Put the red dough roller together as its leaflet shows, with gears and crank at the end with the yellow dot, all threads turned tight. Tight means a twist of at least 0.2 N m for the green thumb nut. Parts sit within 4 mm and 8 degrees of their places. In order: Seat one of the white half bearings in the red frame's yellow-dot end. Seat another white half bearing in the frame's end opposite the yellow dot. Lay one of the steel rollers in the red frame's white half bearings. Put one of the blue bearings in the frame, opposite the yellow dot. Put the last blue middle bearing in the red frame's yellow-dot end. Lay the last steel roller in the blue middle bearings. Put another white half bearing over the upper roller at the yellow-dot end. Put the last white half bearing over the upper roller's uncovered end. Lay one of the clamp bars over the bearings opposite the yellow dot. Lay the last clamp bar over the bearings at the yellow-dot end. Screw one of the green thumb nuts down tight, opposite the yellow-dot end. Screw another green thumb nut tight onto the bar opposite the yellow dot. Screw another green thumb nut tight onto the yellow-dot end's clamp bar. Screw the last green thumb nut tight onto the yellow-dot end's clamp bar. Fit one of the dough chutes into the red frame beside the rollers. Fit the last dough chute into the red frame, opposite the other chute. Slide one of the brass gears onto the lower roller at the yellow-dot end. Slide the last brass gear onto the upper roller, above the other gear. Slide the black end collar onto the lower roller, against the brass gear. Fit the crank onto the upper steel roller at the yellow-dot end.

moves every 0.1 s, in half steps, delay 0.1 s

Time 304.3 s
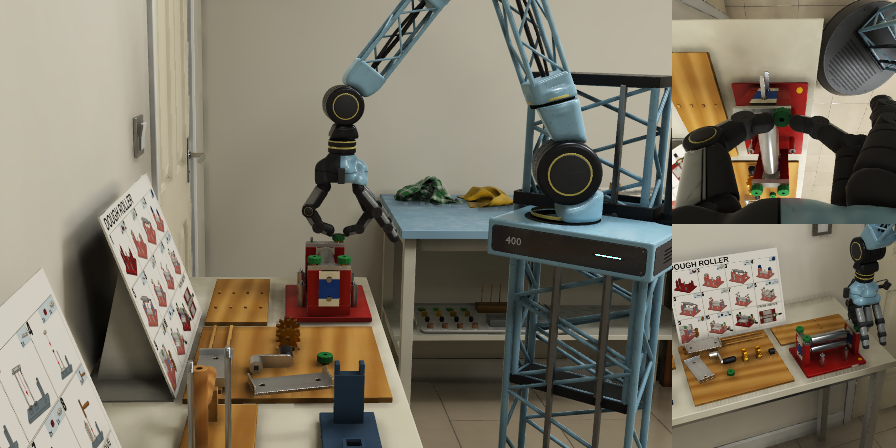C513 R502607698499600500600501500018t500476658i530614665m500517660r470615665e581453707

R501502498500538500500t500509496i500497502r500498501
R501502498500562500500m500487493r500497502
R500500500500578500500i500497501m500486493r500496502
R500500500498586499500t500510495i500497502m500485492r500496503
R500500500498590499500t500511495i500497502r500496503
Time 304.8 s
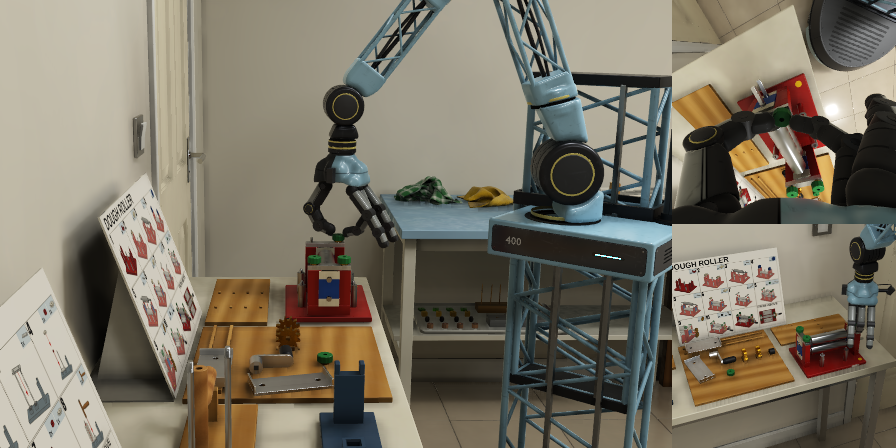C513 R502607698499600500589501454018t500476659i530609669m500517660r470610668e581452704

R499500502500590500500i500497502m500484491r500496502
R499500502500590500500
R500500503500590500500t500511494i500497502m500482490r500498501
R500500503500590500500t500512494i500497502m500481489r500498501
R500500503500590500500
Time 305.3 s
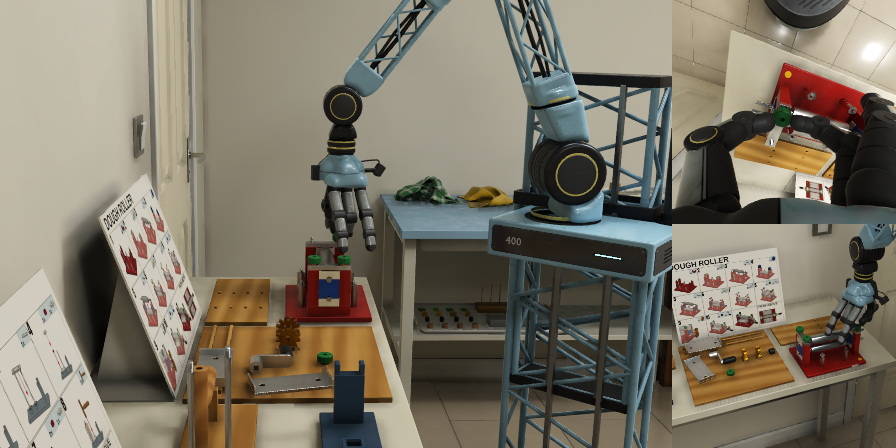C513 R501607698500600500526500403018t500477659i530605671m500518661r470605671e581452700

R500500503500590500500t500512493i500498501m500479488r500497502
R502500504500590500500
R502500504500590500500t500513492i500498501m500478486r500496502
R502500504500590500500i500497501m500477486
R502500504500590500500t500514492i500496502m500476485r500496502
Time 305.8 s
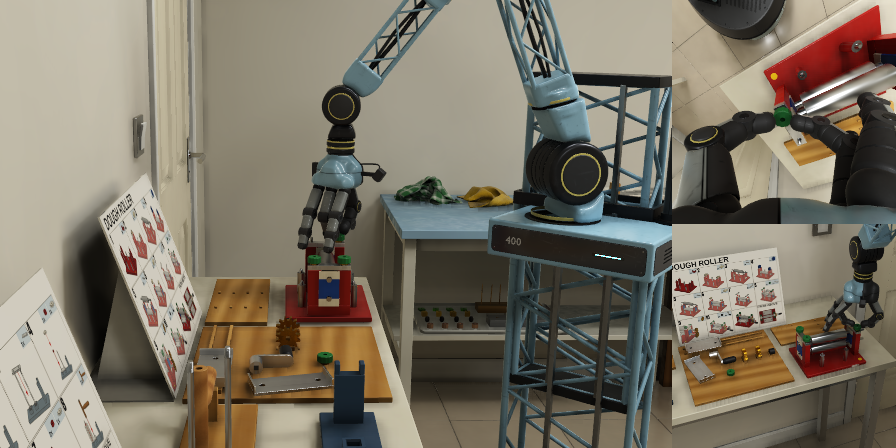C513 R501607697500600500446500416017t500477659i530602673m500518661r470601674e581453696

R502500504500592500500
R504500505500592500500t500515491i500497502m500475484r500497501
R504500505500592500500
R505500503500594500500i500497501r500498501
R505500503500594500500
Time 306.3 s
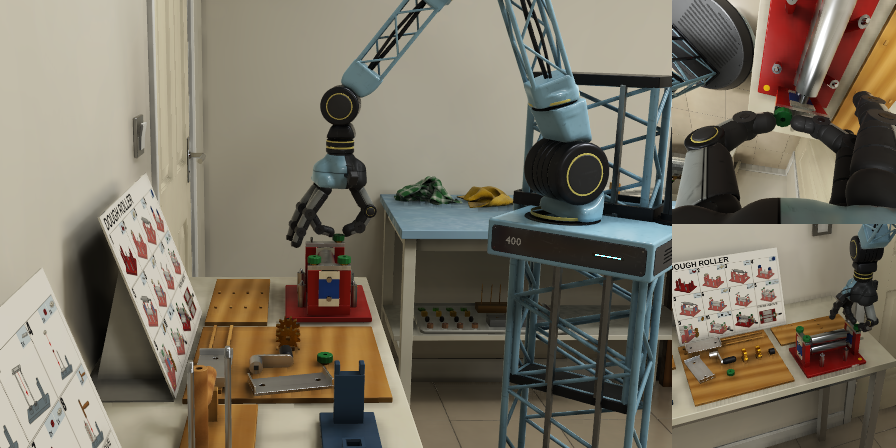C513 R501607698499600500401500484017t500478659i530597675m500518661r470596675e581453691

R505500503498594499500
R505500503498592499500
R505500503500592500500
R506500502500594500500
R506500502500594500500
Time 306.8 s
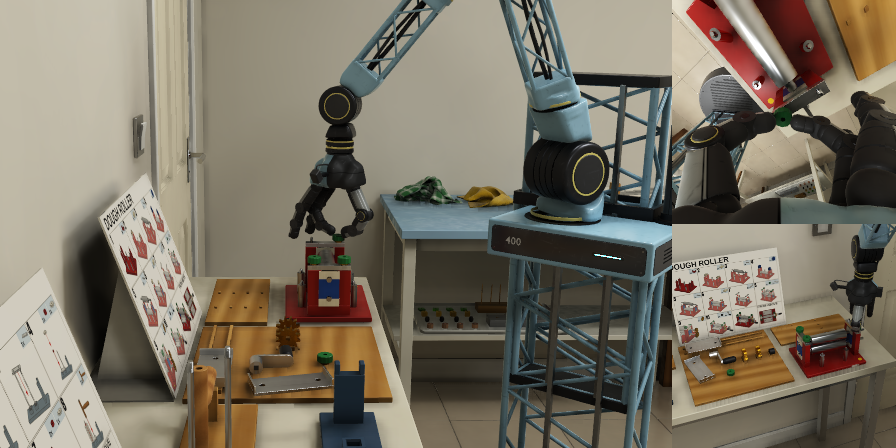C513 R501607698500600500418500557017t500478659i530595676m500518661r470596676e581454686

R506500502501594498500
R504500501501596498500
R504500501500596500500
R504500501500596500500
R506502499500594500500
